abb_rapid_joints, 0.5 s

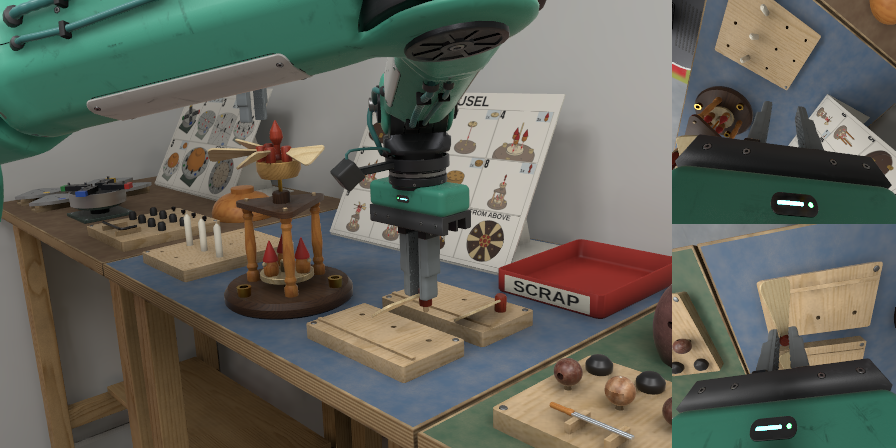R joints 110 57 -122 112 -85 72 50, 534 -312 89, 0 0 -100, -3 100 0, 13. L joints 108 37 -99 86 -76 93 -21, 652 207 252, 0 0 -100, 94 35 0, 32. Torso joints 658. Base. Camera -12 -865 362, 59 77 -24, 78 -62 -6
T_ROB_R: MoveAbsJ [110.2,56.8,-121.6,111.9,-85.1,72.4,49.7], vmax, fine, tool0;
T_ROB_R: g_MoveTo 13.3;
T_ROB_L: MoveAbsJ [108.1,36.6,-98.9,85.9,-75.8,92.8,-21.2], vmax, fine, tool0;
T_ROB_L: g_MoveTo 31.5;
Set_torso [657.6];
Set_base [0.0,0.0,0.0];

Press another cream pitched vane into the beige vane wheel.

T_ROB_R: MoveAbsJ [119.0,49.6,-113.9,110.1,-73.1,83.3,22.5], vmax, fine, tool0;
T_ROB_R: g_MoveTo 0.5;
T_ROB_L: MoveAbsJ [108.1,36.5,-98.9,85.8,-75.8,92.9,-21.2], vmax, fine, tool0;
